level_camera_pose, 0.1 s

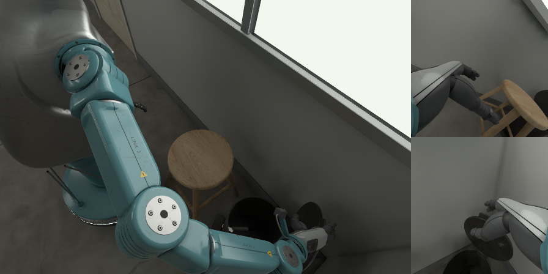R 283 645 136, 11 77 63, 98 0 -18, 79, tips 16 37 125, 24 133 108, 4 129 118. L -324 813 639, 77 25 -59, -60 -6 -80, 96, tips 15 12 123, 21 -106 124, 4 -106 125. Camera 1292, 1 84 54, 100 -1 0
R571661284511577563598500482079t500500500i500500500m500500500 L419703410577525441440494420096t500500500i500500500m500500500

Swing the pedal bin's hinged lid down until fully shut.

R572662284511577563598501482083m500507498
